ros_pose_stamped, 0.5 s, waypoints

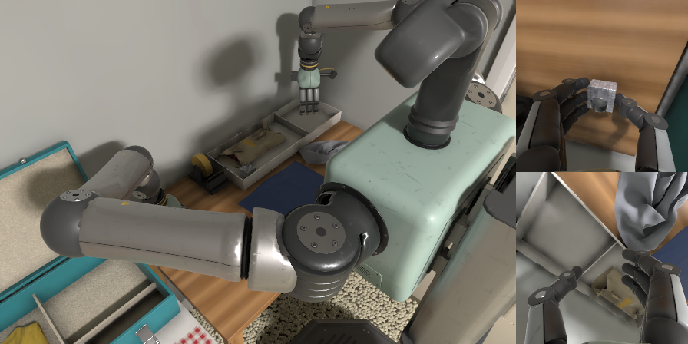R 604 -397 140, -1 0 -100, -76 64 1, 59, tips 0 -39 145, 23 38 146, 0 38 146, -23 38 146. L 555 223 37, 3 -19 -98, 0 98 -19, 36, tips 0 26 144, 23 -27 146, 0 -27 146, -23 -26 146. Base. Camera -94 495 886, 53 -49 -69, -70 -72 -3
right_pose: {position: {x: 0.6038, y: -0.3974, z: 0.1398}, orientation: {x: 0.422, y: -0.907, z: -0.002, w: 0.004}}
right_gripper: {position: 0.0592}
right_thumb: {thumb_x: 0.0000, thumb_y: -0.0390, thumb_z: 0.1447}
right_index: {index_x: 0.0230, index_y: 0.0375, index_z: 0.1463}
right_middle: {middle_x: 0.0000, middle_y: 0.0378, middle_z: 0.1464}
right_ring: {ring_x: -0.0230, ring_y: 0.0377, ring_z: 0.1464}
left_pose: {position: {x: 0.5552, y: 0.2228, z: 0.0366}, orientation: {x: -0.002, y: 0.995, z: -0.097, w: 0.013}}
left_gripper: {position: 0.0359}
left_thumb: {thumb_x: 0.0000, thumb_y: 0.0262, thumb_z: 0.1445}
left_index: {index_x: 0.0230, index_y: -0.0268, index_z: 0.1463}
left_middle: {middle_x: 0.0000, middle_y: -0.0274, middle_z: 0.1463}
left_ring: {ring_x: -0.0230, ring_y: -0.0265, ring_z: 0.1462}
base: {forward: 0.0000, left: 0.0000, turn_left: 0.000}

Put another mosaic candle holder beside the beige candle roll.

right_pose: {position: {x: 0.6035, y: -0.3976, z: 0.1400}, orientation: {x: 0.422, y: -0.907, z: -0.002, w: 0.004}}
right_gripper: {position: 0.0590}
right_thumb: {thumb_x: 0.0000, thumb_y: -0.0394, thumb_z: 0.1446}
right_index: {index_x: 0.0230, index_y: 0.0372, index_z: 0.1463}
right_middle: {middle_x: 0.0000, middle_y: 0.0375, middle_z: 0.1464}
right_ring: {ring_x: -0.0230, ring_y: 0.0374, ring_z: 0.1464}
left_pose: {position: {x: 0.5511, y: 0.2124, z: 0.0676}, orientation: {x: -0.002, y: 0.995, z: -0.097, w: 0.013}}
left_gripper: {position: 0.0210}
left_thumb: {thumb_x: 0.0000, thumb_y: 0.0139, thumb_z: 0.1408}
left_index: {index_x: 0.0230, index_y: -0.0213, index_z: 0.1446}
left_middle: {middle_x: 0.0000, middle_y: -0.0206, middle_z: 0.1446}
left_ring: {ring_x: -0.0230, ring_y: -0.0211, ring_z: 0.1446}
base: {forward: 0.0002, left: 0.0000, turn_left: 0.000}
